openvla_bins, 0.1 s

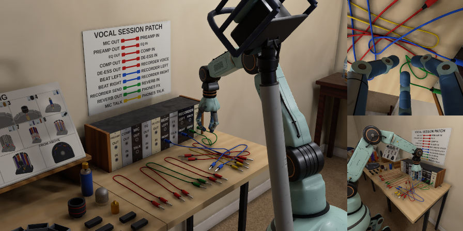R 156 57 1837, 1 94 34, -56 -28 78, 23, tips 0 -19 146, 16 10 146, -17 10 146. Base. Camera 782, 0 -94 -33

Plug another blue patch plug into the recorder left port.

128 132 119 127 161 140 41 128 128 128 128 128 128 128 128 128 128 128 128
